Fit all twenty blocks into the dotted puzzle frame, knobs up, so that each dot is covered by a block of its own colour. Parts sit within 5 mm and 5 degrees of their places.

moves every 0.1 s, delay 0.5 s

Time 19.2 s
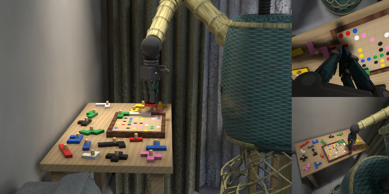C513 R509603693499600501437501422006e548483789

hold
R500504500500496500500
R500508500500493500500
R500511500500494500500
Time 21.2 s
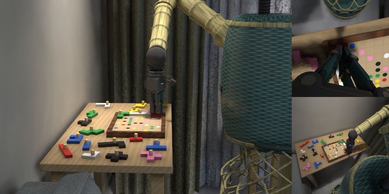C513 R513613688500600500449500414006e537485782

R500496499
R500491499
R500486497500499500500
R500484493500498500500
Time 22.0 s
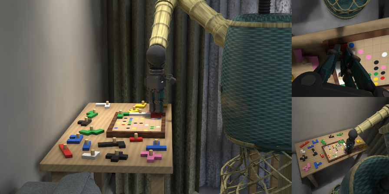C513 R513611688500600500449500414013e538484783

R498500430499484500500e458496434
R498500429499484500500e461500433
R498500429499484500500e465504435
R498499428499484500500e470507436
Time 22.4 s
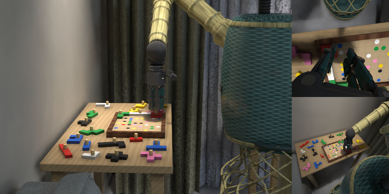C513 R513606676500600500458500409028e534480775

R498500429499484500500e474510437
R497501429499484500500e477513439
R497503433498485500500e480515443
R498507440499487500500e483517449
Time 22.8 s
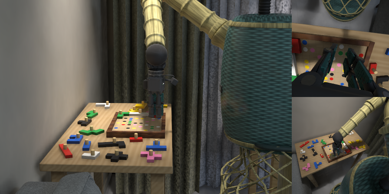C513 R512606646500600501480501402028e515477746

R498508456499490500500
R499506475499494501500
R499503490499497501500
R499501497
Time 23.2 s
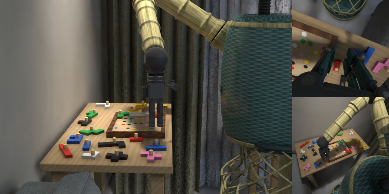C513 R511606615500600501504501400028e503481717

R499500499499500500500
hold
hold
hold
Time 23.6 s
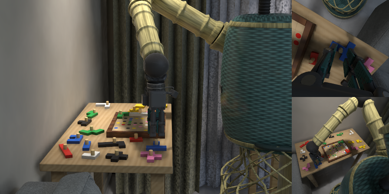C513 R510609598500600501517501401028e498487699

hold
R500500501
hold
hold
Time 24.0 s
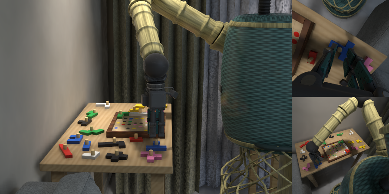C513 R510609598500600500517500402028e497487699

hold
R501507501
R502513503500500500495
R502516502
R501514501500500500493
R501510500
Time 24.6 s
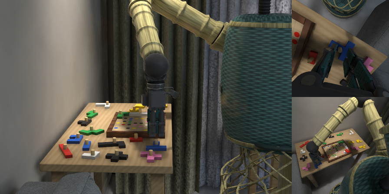C513 R510609598500600500517500402028e498487699

R500505500500500500480e497505500
R500502500
hold
hold
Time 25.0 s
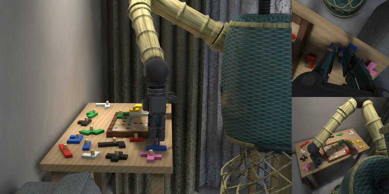C513 R511615599500600500517500402021e497489697

R500500500
R499495503500503500500
R498489506500507500500
R496477515500516500500
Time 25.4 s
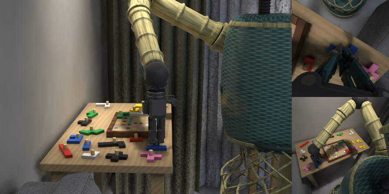C513 R511617599500600500517500402006e496490697

R493468524500527500500e517473530
R491470532500535500500e520471534
R489479536500540500500e522472532
R488490537501542499500
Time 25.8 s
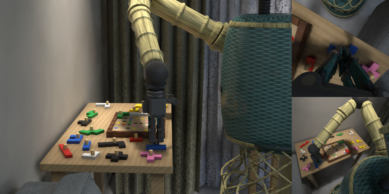C513 R510616600500600500514500401006e496490697

R488497537501542499500
R489499537500541500500e520480519
R489499537500541500500e520481518
R488500538501542500500e521480515
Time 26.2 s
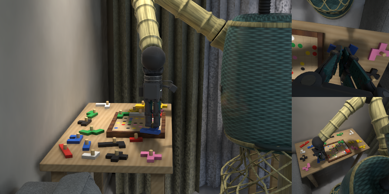C513 R507604611499600499471499404006e503479709

R488500537501542500500
R489499537501542500500
R489499538501542500500
R489500537501542500500e520484507
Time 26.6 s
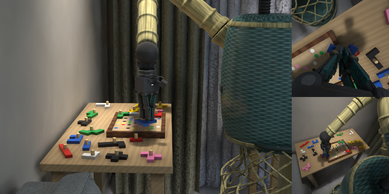C513 R502602628500600499419500441006e512469719

R488500537500542500500
R488500537500542500500
R489499537501541500500
R489500537501541500500
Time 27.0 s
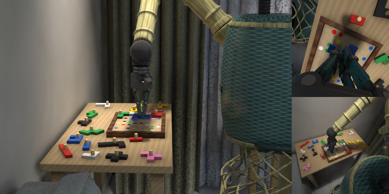C513 R497602645500600500400500502006e522461725

R488500536501541500500e514488497
R490502533501537500500
R492504527501531500500
R495503517501520500500
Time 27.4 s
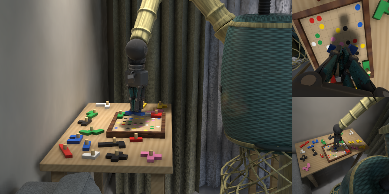C513 R492602661500600499422501562006e531454728

R497502509501510500500
R499501504500504500500
hold
hold
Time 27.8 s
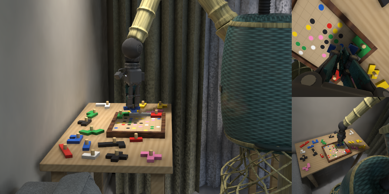C513 R487603677500600500470500595006e537449727

hold
hold
hold
R500500499
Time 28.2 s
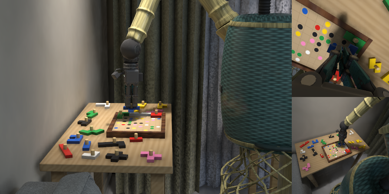C513 R486604681500600500485500599006e538448725

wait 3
R501504500500502500500
R500508500500504500500
R500510499
R500511500500501500500
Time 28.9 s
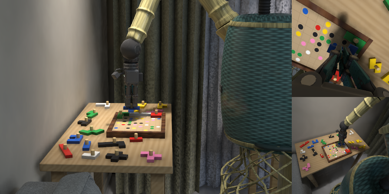C513 R486604680500600500484500599006e538448725

R500510500
R500508500
R500506500
R500505500
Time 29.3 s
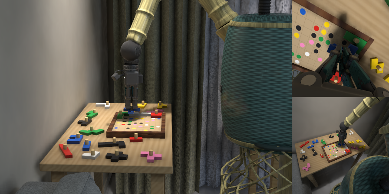C513 R486606680500600500488500599006e536448724

R500505501
R500505501
R500503500
R500501500
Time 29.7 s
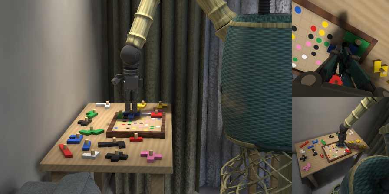C513 R486610680500600500488500599006e533450721

R500501500500501500500
hold
R500501500500500500500
hold
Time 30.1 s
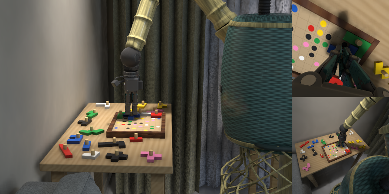C513 R486613681500600500488500599006e531451720

R500500500
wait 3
R500500500500500500510
R500500500500500500507
hold
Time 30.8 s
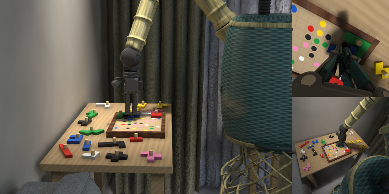C513 R486613681500600500489500599006e531451719

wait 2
R500495499
R500490500
R501486502500499500500
R501485504500497500515
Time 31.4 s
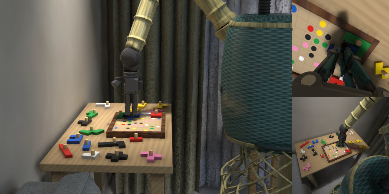C513 R486613681500600500489500599013e531451719

R501490517500490500500
R501496533500481500500
R502501549500472500500e513513562
R503502559500467500500e519519574
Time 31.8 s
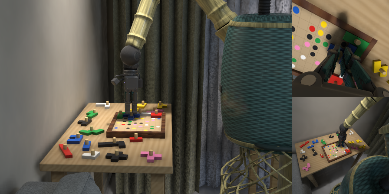C513 R486610681500600500489500599013e533450721

R503504560501466500500e522522574
R503507555501467500500
R502507541501475500500
R501505523501487500500
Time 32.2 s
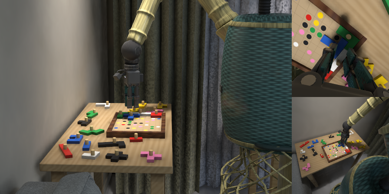C513 R486606691500600500468500595028e538449732

R500502509501494500500
hold
R500500500
R500500500
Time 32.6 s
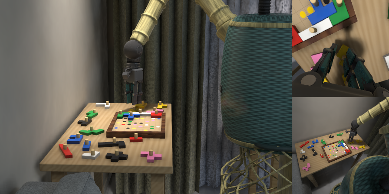C513 R488609716500600499426501568028e547459765

hold
R500503500
R500509501500500500495
R500513501
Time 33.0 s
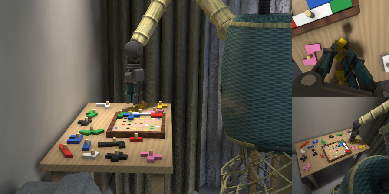C513 R488610720500600500421500561028e550463771

R500514500500500500496e489505496
R500511499e491504497
R500506499500500501480e495502498
R501503500e498501499
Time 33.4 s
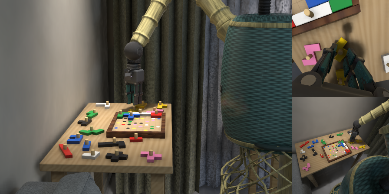C513 R488611720500600500421500561028e549463770

R501501500e499500500
Re499501500
hold
R501497497500501500500
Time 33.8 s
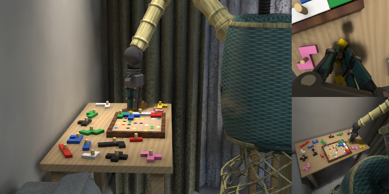C513 R488616720500600500421500561016e545465769

R502493493500503500500
R505482481500509500500
R509469466500516500500
R512467451501522499500e506469457
